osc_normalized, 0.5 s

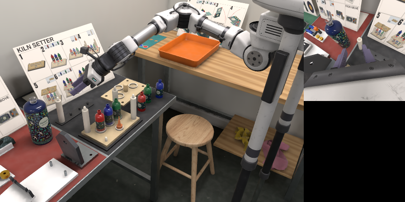R 707 527 981, 49 59 -64, 77 -64 0, 46. Camera -136 999 1564, 56 -60 -57, -72 -69 3

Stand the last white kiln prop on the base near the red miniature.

[0.235, 0.101, -0.175, 0.000, 0.000, 0.000, 0.16]
